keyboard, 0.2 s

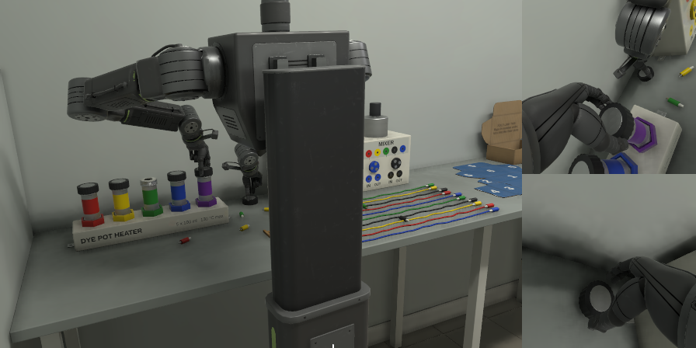R -62 494 1519, 0 100 0, 13 0 99, 66, tips 12 0 105, 20 78 106, 5 78 105, -8 33 56, -18 33 50. L -202 350 1351, 0 100 0, -8 0 -100, 54, tips 13 -6 104, 21 -73 105, 5 -72 105, -8 -34 55, -17 -33 50. Base. Camera 528, -1 27 96, 100 4 0

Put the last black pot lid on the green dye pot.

R> f9 L> e7 x15 thumb 0 -2 0 index -1 -4 0 middle 0 -4 0 little 0 0 -1
